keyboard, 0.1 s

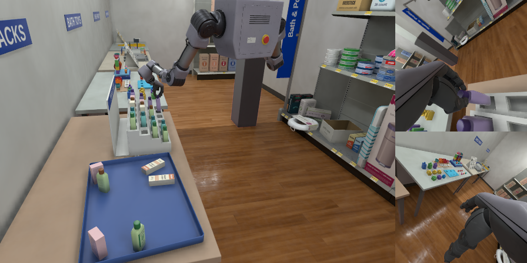R 241 274 1813, 0 100 0, -50 0 87, 96, tips 15 -12 123, 26 105 124, 5 106 125, -16 106 122, -40 102 103. L -269 560 1695, -11 98 17, -71 5 -70, 14, tips 14 -30 124, 22 -60 125, 5 -60 125, -12 -43 56, -28 -40 51. Base. Camera 742, 1 44 90, 100 -3 0

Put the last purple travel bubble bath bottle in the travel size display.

L> f1 j1 x14
